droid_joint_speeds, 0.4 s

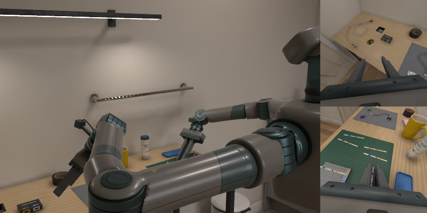R joints 79 38 -92 66 127 -62 -76, 733 -180 18, 1 67 -74, 100 -2 0, 18. L joints 80 80 -72 122 55 -84 71, 593 543 186, 56 32 -77, 50 -87 0, 60. Torso joints 616. Camera -247 976 639, 68 -70 -22, -72 -70 -1

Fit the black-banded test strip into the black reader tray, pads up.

[0.15, 0.13, 0.03, 0.12, 0.01, -0.14, 0.10, 0.72, 0.00, 0.00, 0.00, 0.00, 0.00, 0.00, 0.00, 0.53, 0.001]
